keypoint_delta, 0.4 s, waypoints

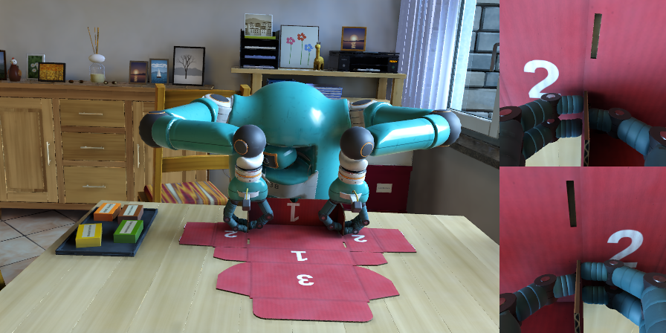R 7 415 1065, 0 96 27, -100 1 -1, 0, tips 0 -10 129, 12 5 131, -12 5 129. L 236 411 1064, -1 96 26, -100 -1 0, 0, tips 0 9 128, 12 -5 131, -12 -6 129. Base. Camera 422, 1 24 97, 100 -3 0

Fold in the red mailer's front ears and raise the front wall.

R500500500505501500496501499t500498500i500502500m500502500 L501501500495501498504501498t500502500i500498500m500498500 B500500500
